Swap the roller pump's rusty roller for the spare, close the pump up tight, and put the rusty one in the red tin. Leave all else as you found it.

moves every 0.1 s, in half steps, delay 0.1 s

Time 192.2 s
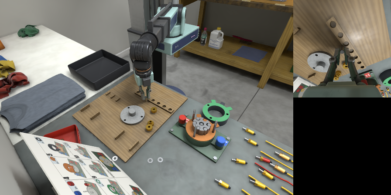C543 R490633398500600500596500529013e497579421

R503444499
R503418497
R510396491
R527382477
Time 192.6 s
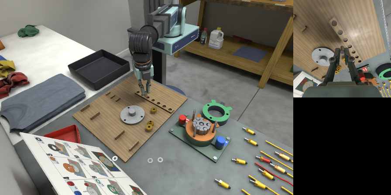C543 R491623397500600500596500529013e497572421

R551382459
R577402438
R596428420
R612460409
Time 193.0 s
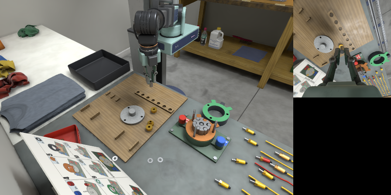C543 R499604390500600500596500529013e503555415

R618482403
R621496402
R622500400
R622500400
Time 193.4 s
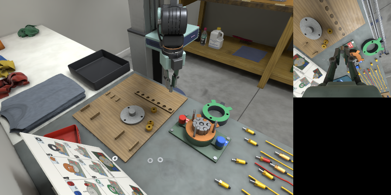C543 R519601374500600501596500529013e519550400

R619500401498500499500
R614508408
R604518417
R574532441
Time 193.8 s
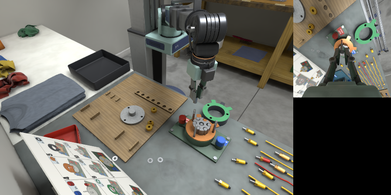C543 R539601358500600500596500529013e536550384

R541544466
R515550487
R503552497
R500546500
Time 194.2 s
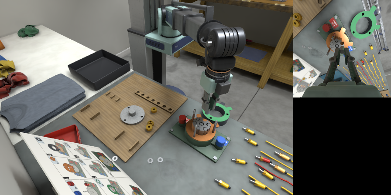C543 R546610352500600500596500529013e545557376

R499540502
R499526502
hold
R500502500
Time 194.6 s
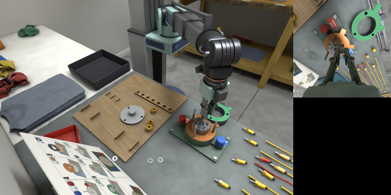C543 R546615352500600500596500529013e545562377

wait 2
R500502500
R500506500
R500508500
R500510500
R500510500
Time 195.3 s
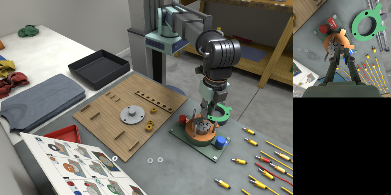C543 R546616352500600500596500529013e545563377

R500510500
hold
R500504500
hold
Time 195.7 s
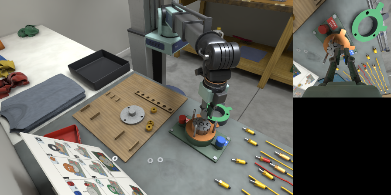C543 R546617352500600500596500529013e545564377

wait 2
R500508500
R500518500
R500524500
R502522501
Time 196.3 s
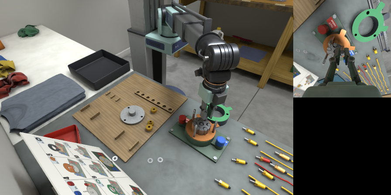C543 R546619352500600500596500529013e545565377

R502516501
R500510500500500500510
R500504500500500500507
hold
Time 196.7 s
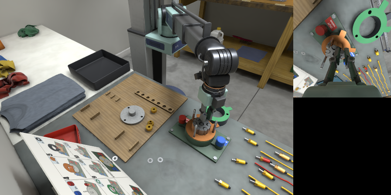C543 R546622352500600500596500529013e545568377

hold
hold
hold
R500486500
R500470500
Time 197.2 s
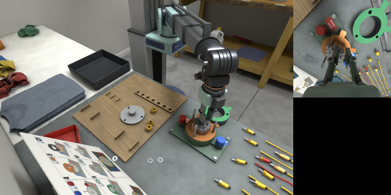C543 R546622352500600500596500529020e545568377

R500450500
R501440503499500502503
R515438515492496509500
R531446533481492518506
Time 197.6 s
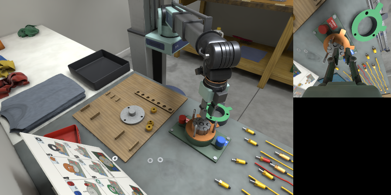C543 R546615352500600500596500529020e545562377

R552464555472486529500
R564486569464484537504
R571500577461482544500
R575506578460480546504
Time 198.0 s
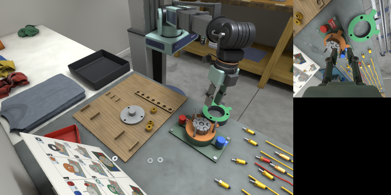C543 R553608359487598486592517534030e558558391

R575508578461480549500
R573510578461482549503
R573512578463484549500
R571514577466484548503
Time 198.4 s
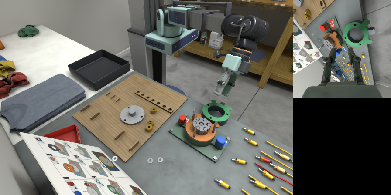C543 R566609373464585462579549536038e579566417

R566518570465486550500
R560528563467486551500
R549540552466488553500
R542554544468490554503
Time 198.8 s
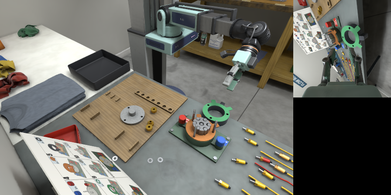C543 R577613385446562443558576529041e596579439

R528570532468492554500
R520584520471492553500
R508598506471494553500
R499606497473494552500
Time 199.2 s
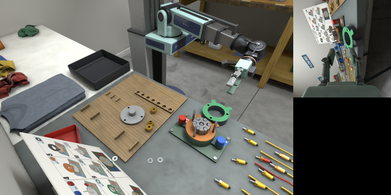C543 R582623391435532431530594516044e605603450

R494594493477496542500
R494572493484498532500
R497540497490500518500
R498518499
